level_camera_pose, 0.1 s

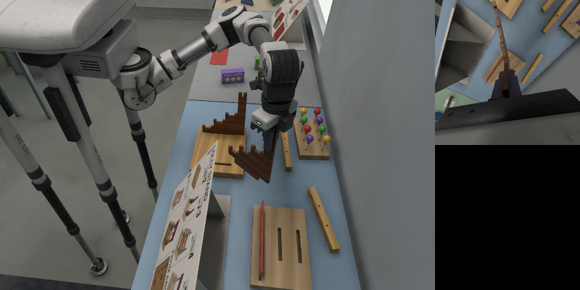R 130 553 543, 1 100 -1, 74 0 67, 8. Base. Camera 856, -1 71 70, 100 1 0
R533638386501600499574500567008 B500500500

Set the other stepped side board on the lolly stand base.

R528641397500600499562500578000
